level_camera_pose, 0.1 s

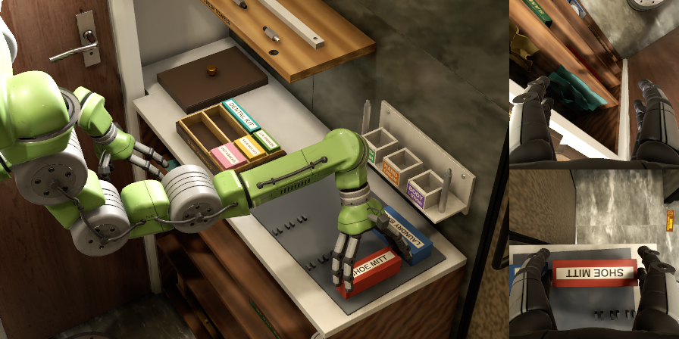R 218 1287 1108, 24 89 -39, -85 0 -53, 126, tips 18 -73 146, 18 73 147, -18 76 145, -18 -75 146. L -306 1381 1498, 32 93 19, -93 27 24, 126, tips 18 74 147, 18 -74 147, -18 -74 147, -18 74 147. Base. Camera 2152, -1 68 74, 100 1 0
R554822527524589461415500447126t500500500i500500500m500500500r500500500 L423845624532593519407527524126t500500500i500500500m500500500r500500500 B500500500

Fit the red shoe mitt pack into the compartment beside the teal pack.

R554820527i500500499m500493503r500507503
